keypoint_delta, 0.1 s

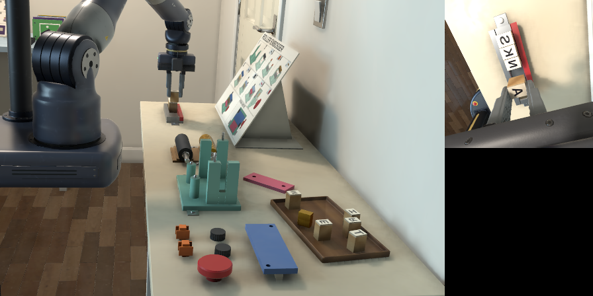R -119 410 1733, -1 100 0, 99 1 15, 25. Base. Camera 490, 2 32 95, 100 -7 0

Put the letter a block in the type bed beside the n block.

R499503500525499505475499497
